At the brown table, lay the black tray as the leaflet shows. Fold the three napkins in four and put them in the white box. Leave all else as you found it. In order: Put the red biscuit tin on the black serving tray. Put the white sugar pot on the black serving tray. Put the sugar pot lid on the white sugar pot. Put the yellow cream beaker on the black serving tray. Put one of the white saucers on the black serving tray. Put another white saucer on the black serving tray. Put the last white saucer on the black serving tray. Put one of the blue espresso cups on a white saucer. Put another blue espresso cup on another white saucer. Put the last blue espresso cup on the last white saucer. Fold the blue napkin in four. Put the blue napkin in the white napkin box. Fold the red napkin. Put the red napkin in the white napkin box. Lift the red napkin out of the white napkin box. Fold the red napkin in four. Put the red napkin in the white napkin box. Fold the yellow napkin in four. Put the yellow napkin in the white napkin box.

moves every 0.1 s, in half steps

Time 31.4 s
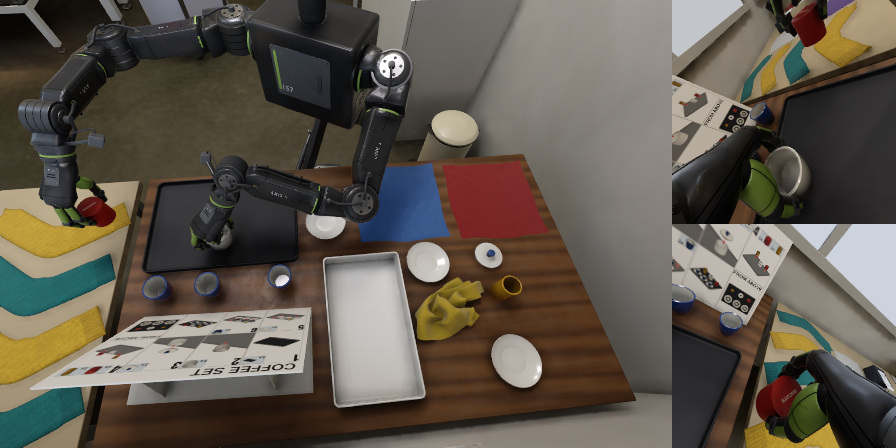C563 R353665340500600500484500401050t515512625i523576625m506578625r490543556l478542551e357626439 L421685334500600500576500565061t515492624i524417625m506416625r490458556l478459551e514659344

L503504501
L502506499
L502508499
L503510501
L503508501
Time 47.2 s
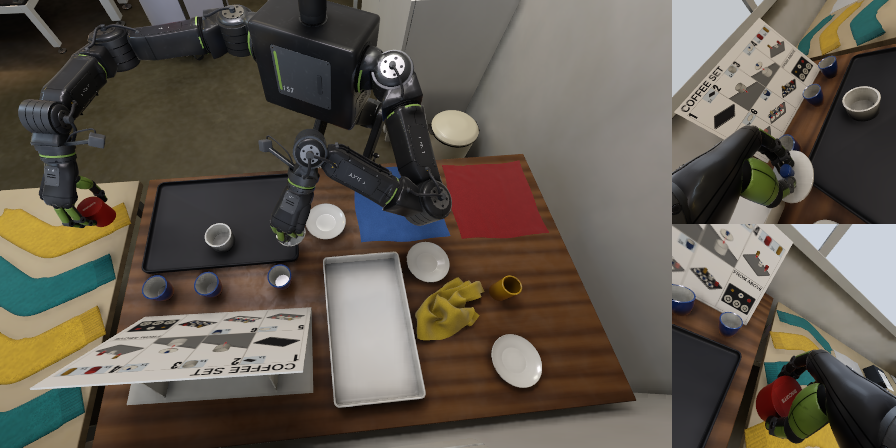C563 R353665340500600500484500401050t515512624i524576625m506578625r490543556l478542551e357627439 L470666329501600500549500587008t515467624i524443625m506445625r490457556l478459551e553650339

L401500511499520503500
L403500510498522501500e419494491
L401498511501522502500e421490495
L401498511501522502500
L403502510499520503500
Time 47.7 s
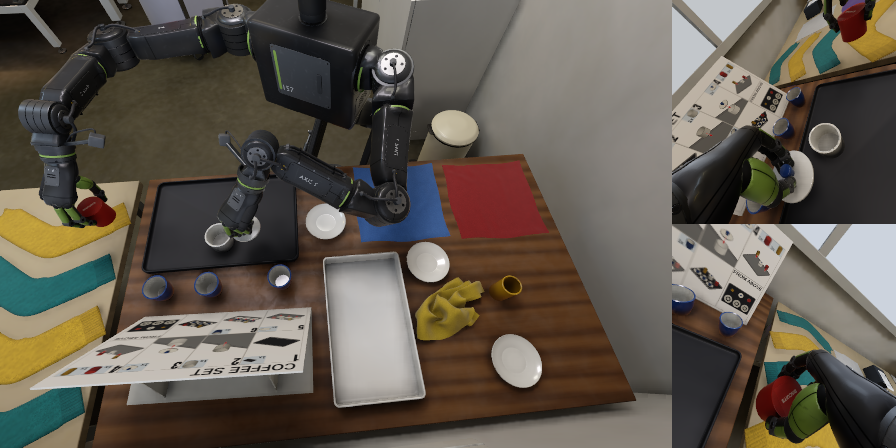C563 R353665340500600500484500401050t515512624i524576625m506578625r490543556l478542551e357626439 L441667332501600500565499576008t515467624i524443625m506445625r490457556l478459551e529649337

L411502509499518503500
L424506509501516502500
L438512507499514503500
L453518506499512503500
L471522503
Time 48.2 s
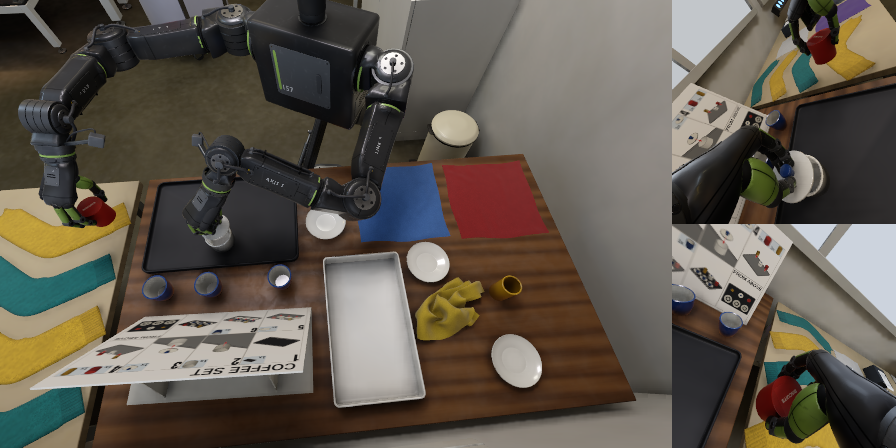C563 R353665340500600500484500401050t515512624i524576625m506578625r490543556l478542551e357626439 L424670334501600500575500566008t515467624i524443625m506445625r490457556l478459551e513649340

L484522502501504502500
L494522500
L500518500
L504512500
L504506500
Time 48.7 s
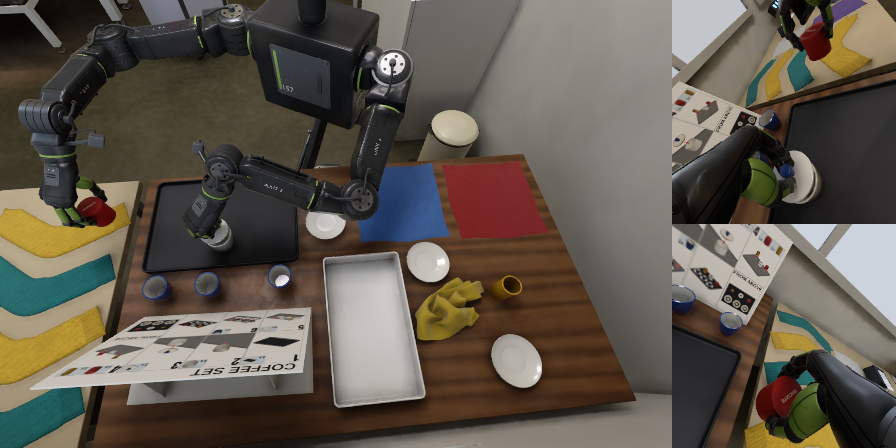C563 R353665340500600500484500401050t515512624i524576625m506578625r490543556l478542551e357626439 L421676334500600500576500565008t515467624i524443625m506445625r490457556l478459551e512652341

hold
hold
Rt503522497
hold
Lt501485495i498510496
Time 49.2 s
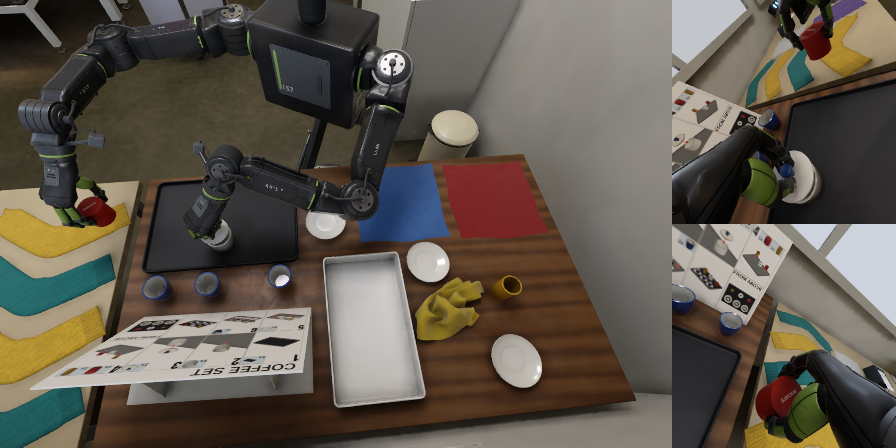C563 R353665340500600500484500401050t516512625i524576625m506578625r490543556l478542551e357626439 L421676334500600500576500565008t515467624i524443625m506445625r490457556l478459551e513652341

hold
hold
L505498502
Rt500522496
hold
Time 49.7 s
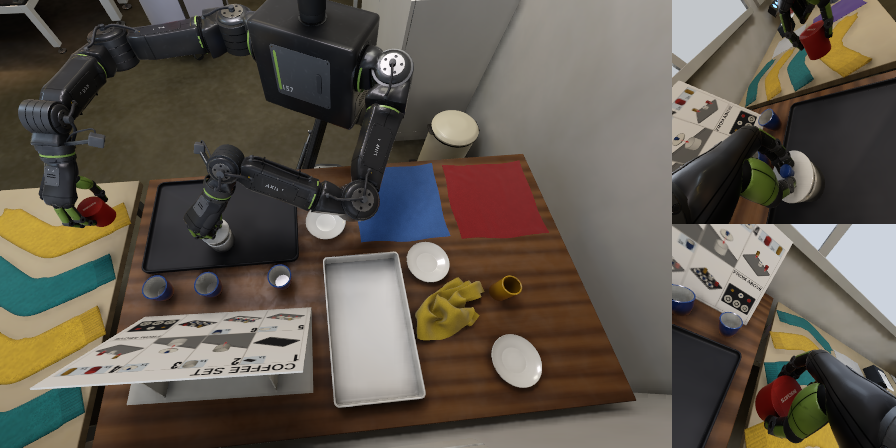C563 R353665340500600500484500401050t516512624i524576625m506578625r490543556l478542551e357626439 L421676334500600500576500565008t515468624i524443625m506445625r490457556l478459551e513652341

hold
L503498501
L503500501
L503504501
L503506501
L502508499
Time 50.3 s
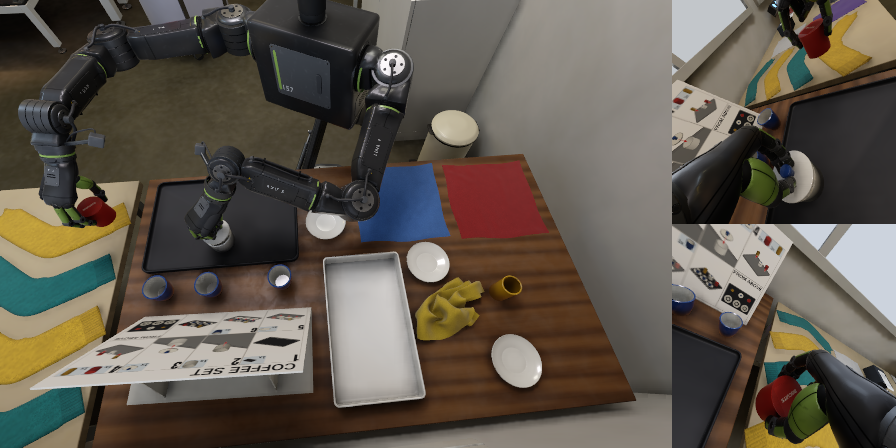C563 R353665340500600500484500401050t516512624i524576625m506578625r490543556l478542551e357626439 L421677334500600500576500565008t515468624i524443625m506445625r490457556l478459551e513653341

L504510499
L504510500
L503506501
L501504502
hold
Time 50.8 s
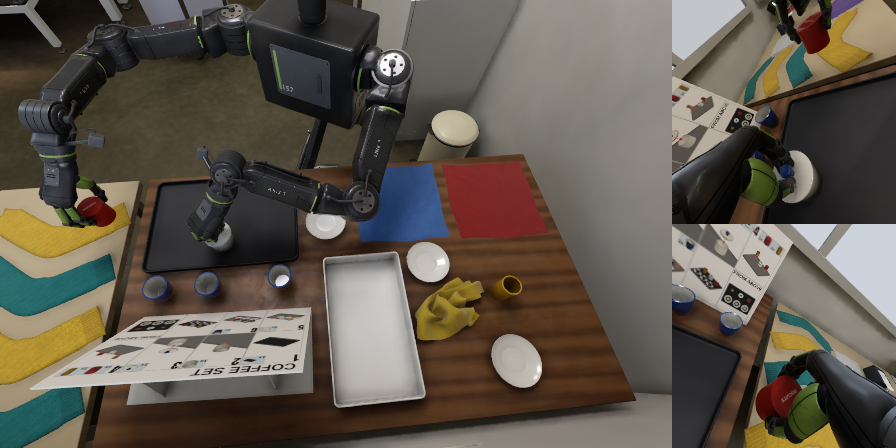C563 R353665340500600500484500401050t516512624i524576625m506578625r490543556l478542551e357626439 L421680334500600500576500565008t515468624i524443625m506445625r490457556l478459551e514654342

hold
L503498501
hold
Rt500522497
Lt501489497i499507498m500504499
Lt500496499i500503499m500501499
Lt500501500i500499500m500499500
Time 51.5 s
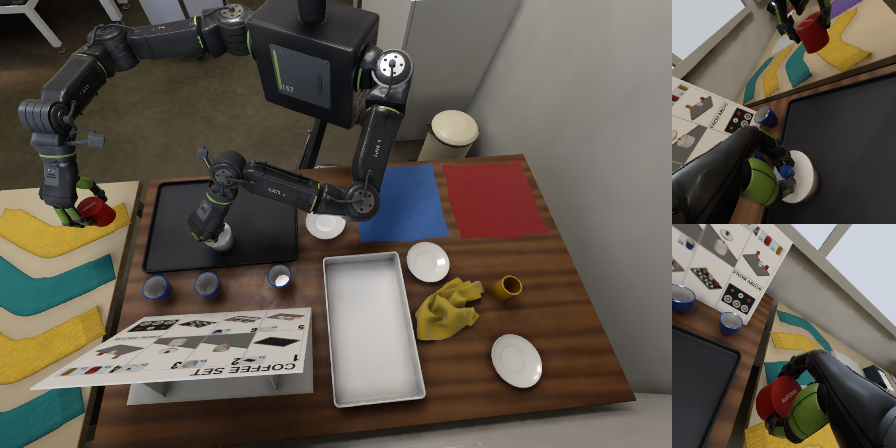C563 R353665340500600500484500401050t515512624i524576625m506578625r490543556l478542551e357626439 L421681334500600500576500565010t515468624i524443625m506444625r490457556l478459551e514654342

Lt500503500i500496500m500497500
Lt500505500i500495500m500495500
Lt501513500i500484500m500482500r500502504l500501502
Lt500509500i499482499m500480499r500501504l500502505
Lt500505500i499490500m500488500r500502507l500501504
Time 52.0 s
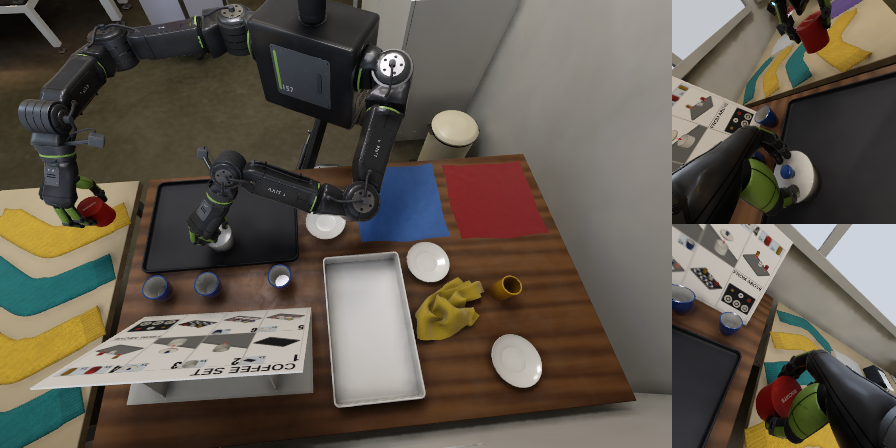C563 R353665340500600500484500401050t515512624i524576625m506578625r490543556l478542551e357626439 L421681334500600500576500565039t515480624i524425625m506425624r490459560l478460555e514654342

Li500498500m500498500
Li500502501m500503501r500500503l500500502
Lr500500502
Lr500500502
Lr500500502l501500502
hold
Lr500500501
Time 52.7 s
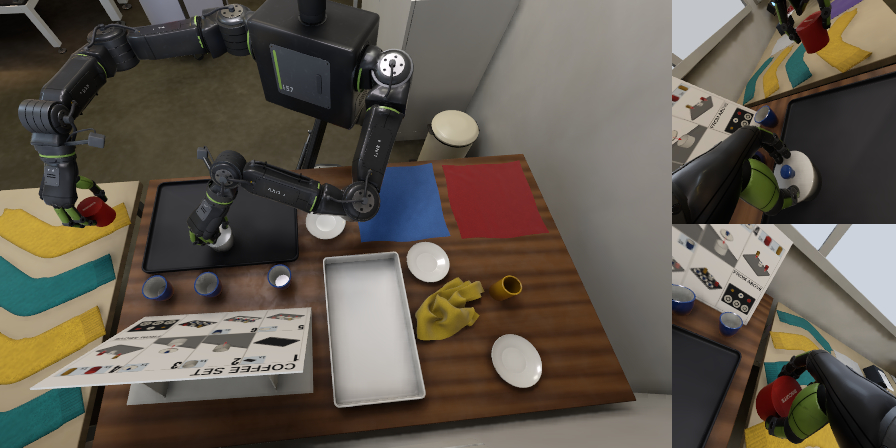C563 R353665340500600500484500401050t515512624i524576625m506578625r490543556l478542551e357626439 L421681334500600500576500565038t515480624i524426626m506427625r490460565l478460558e514654342

Ll500501501
L503494501
L503488501
L503480501e496484495
L503474501
L503466501
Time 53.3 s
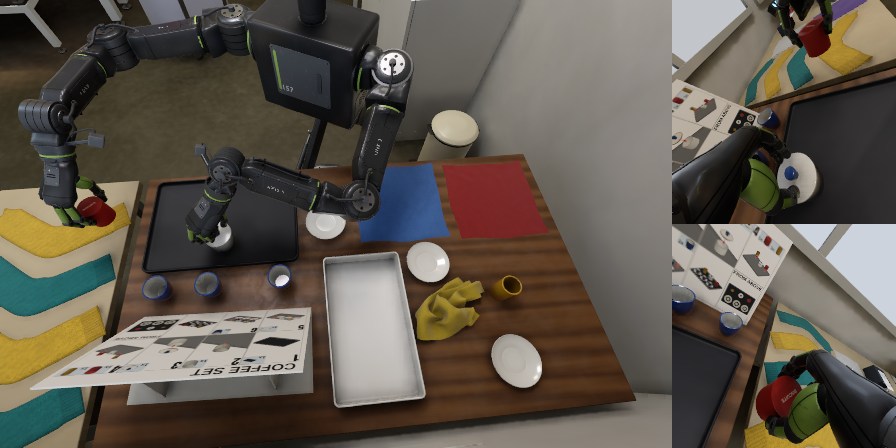C563 R353665340500600500484500401050t515512624i524576625m506578625r490543556l478542551e357626439 L421677334500600500576500565038t515480624i524426626m506427625r490460566l478461559e513652341

L505460502m500499500
L514456499500498500500
L524458495500494500500t500501500i500499500
L538464493500492500500m500499500
L553468492500490500500t500503500i500498500m500498500
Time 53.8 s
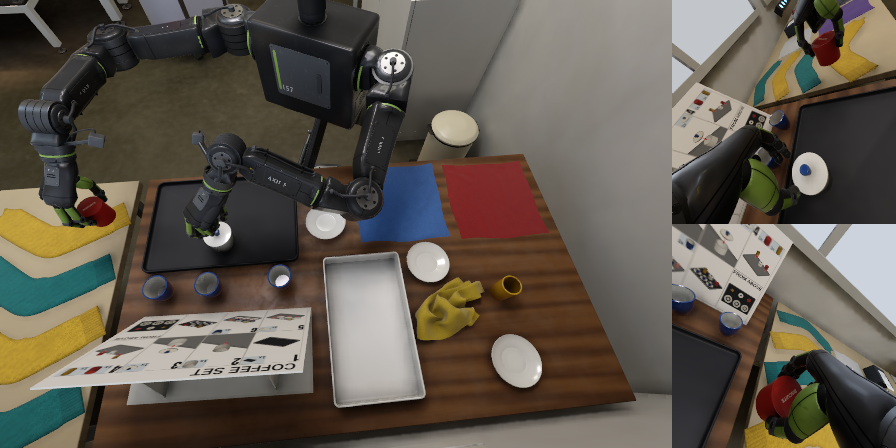C563 R353665340500600500484500401050t515512624i524576625m506578625r490543556l478542551e357626439 L426667333500600500574500568040t515480624i524426626m506426625r490460566l478461559e515647339

L570478487500486500500
L582484485500484500500t500503500i500497500m500497500
L593490485500482500500
L598492483499482498500t500503500i500496500m500497500e577498493
L600494482501482497500e578494497
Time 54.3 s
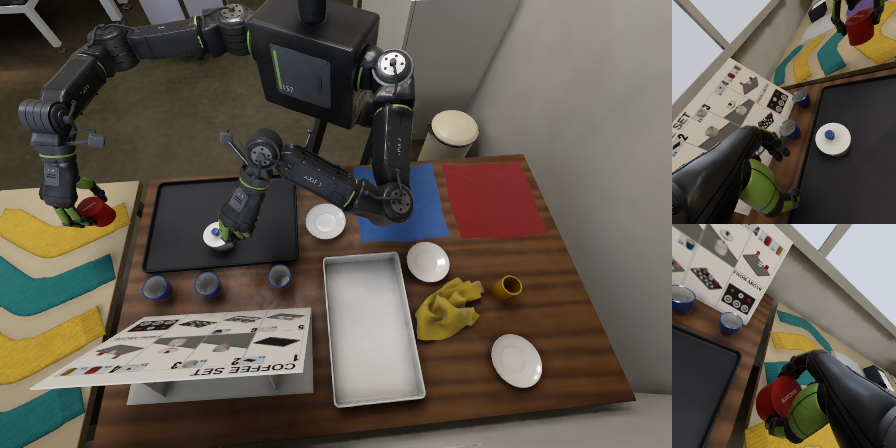C563 R353665340500600500484500401050t515512624i524576625m506578625r490543556l478542551e357626439 L446663329499600500563501577046t515484624i524423626m506422626r490460566l478461559e533648337

L598492483502480499500t500504500i500497500m500497500
R506498500 L598494483500480500500
R513500499 L600494482499480498500t500504500i500497500m500496500
R522500496 L601494484501480497500
R529502493 L601492484502480499500t500503500i500496500m500496500
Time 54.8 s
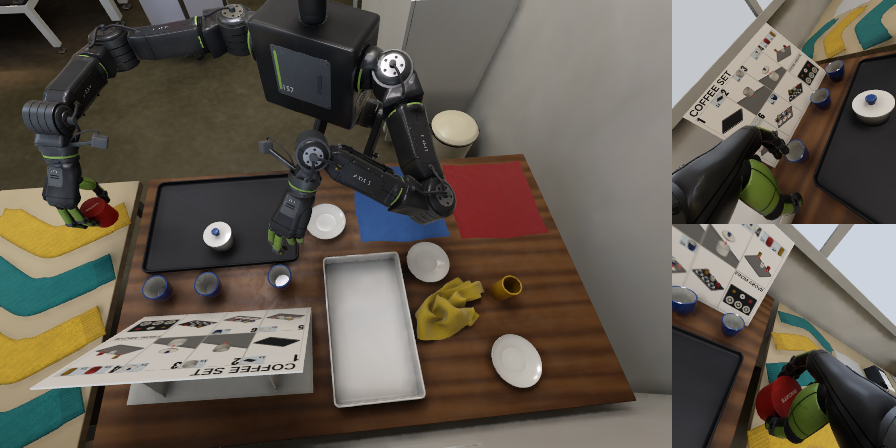C563 R355665340500600500484500401050t515512624i524576625m506578625r490543556l478542551e357627438 L476661324500600500546500589057t514489624i524418626m506417626r490460566l478461559e556647340

R541504490 L600492482500480500500m500498500
R549506489 L598494483500480500500t501503500i500497500m500497500
R558508488 L598494483500482500500
R563510486 L600494482500482500500t500504500i500497500m500497500e586472550
R564510483 L600494482500480500500e587464556
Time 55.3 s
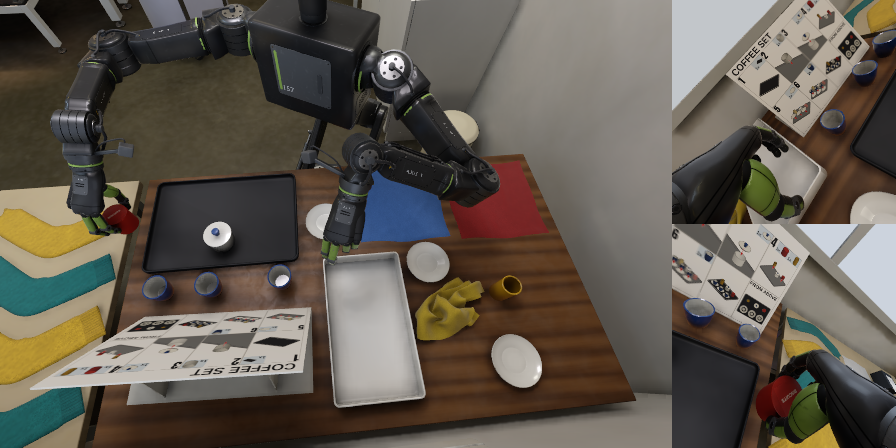C563 R367667336500600500484500401050t515512624i524576625m506578625r490543556l478542551e359627434 L501660319499600500530500595063t515492624i524414626m507414625r490460566l478461559e581643351

R564510483 L598494483499480498500t500503500i500497500m500497500
R561512487 L597496483501482497500
R557512486 L597498483502482499500t500502500
R547516488 L599498484500482500500
R539520491 L599500484500482500500i500499500m500499500
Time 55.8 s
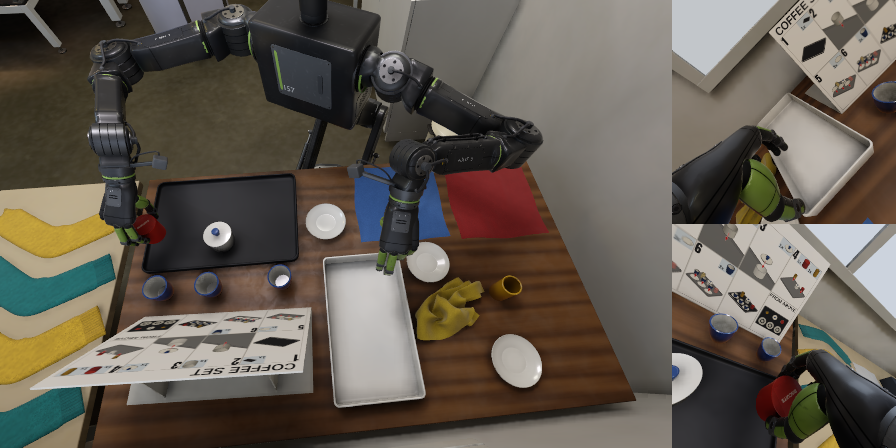C563 R385672331500600500484500401050t515512624i524576625m506578625r490543556l478542551e361629427 L531660313500600500511500599071t515496624i524411626m507410625r490460566l478461559e601630370

R530522495 L599500484500482500500
R518524497 L597500485498482501500t500501500i500499500m500499500
R508530499 L597500485498482501500
R503532501 L597502483500482500500t500501500i500499500m500499500
R501530502 L597502483499482498500e509470546
